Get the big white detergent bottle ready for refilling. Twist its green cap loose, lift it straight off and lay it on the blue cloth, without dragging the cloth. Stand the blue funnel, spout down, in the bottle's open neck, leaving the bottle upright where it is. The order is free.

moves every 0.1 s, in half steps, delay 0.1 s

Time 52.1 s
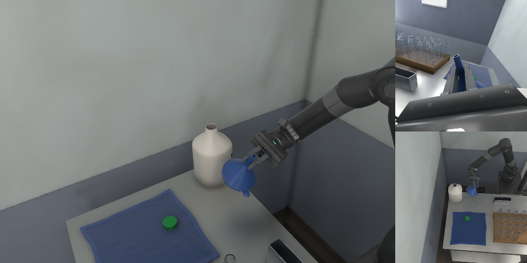C535 R528654432425500433444447563017e611583413

R487418520574498566497e526488480
R480422529572498567497
R473430540572498567497
R469438551572500569497
R464448558570500569497
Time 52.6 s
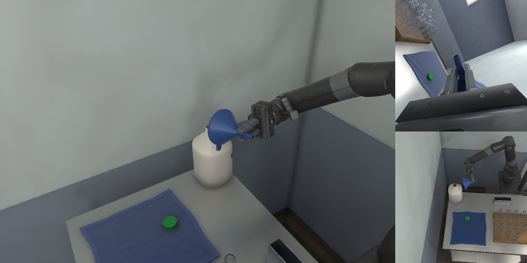C535 R524635438427501432488402512017e617580409

R460456562570500569497
R459468566570500569497
R457478571572500569497e444530536
R456492573572500569497
R453506571570500569497
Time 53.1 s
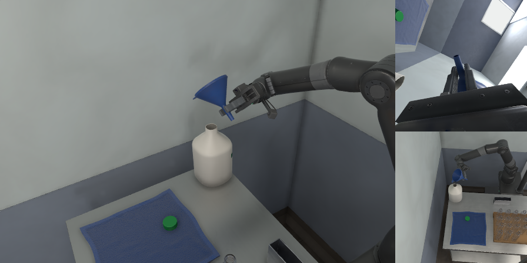C535 R512624458428501431552434445017e606586418

R455526571566502568497
R460542564561502560497
R472554546540500539500
R485558526519500518500e481530535
R493538511e497514521
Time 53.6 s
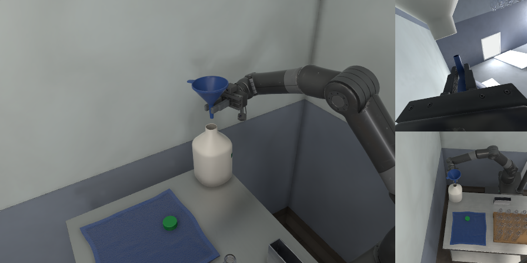C535 R502634473428500430570498428017e593598432

hold
R500500498500500500500
hold
R502502500
R504512501
R504524501
